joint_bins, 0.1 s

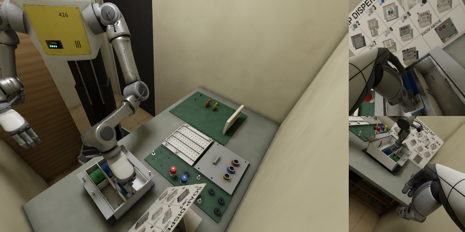R joints 9 19 -25 131 24 -86 2, 505 -123 177, 7 6 -100, 76 64 9, 33, tips 14 26 135, 25 75 135, 6 76 135, -11 76 131. L joints 35 19 -32 76 -1 -83 71, 735 245 103, 0 0 -100, -80 -59 0, 19, tips 16 -26 122, 18 -74 124, 7 -49 67, -11 -47 60. Torso joints 880. Base. Camera 1049 342 752, -71 19 -67, 20 98 6

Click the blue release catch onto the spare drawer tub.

128 128 128 128 128 128 128 82 128 128 128 128 128 128 128 128 128 128 128 128 128 127 128 126 127 129 129 10 128 128 128 128 128 128 128 128 128 128 128 128 128 128 128 128
